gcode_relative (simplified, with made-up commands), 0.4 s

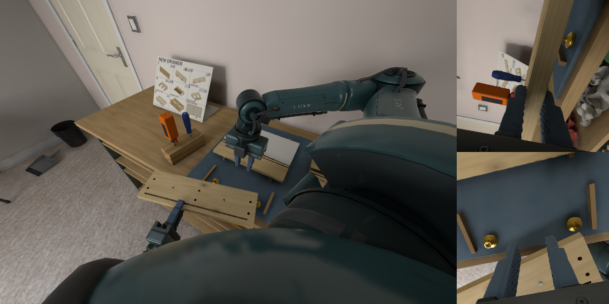R 308 -298 154, 0 1 -100, -94 -35 0, 30. L 357 -78 73, 58 -82 1, 1 -1 -100, 18. Base. Head -40 46. Camera 91 -52 548, 53 -45 -72, -64 -77 0

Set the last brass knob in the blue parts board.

T2 G91 G1 X-16.8 Y-67.0 Z-0.5 A0.1 B0.0 C-8.4 S0.6
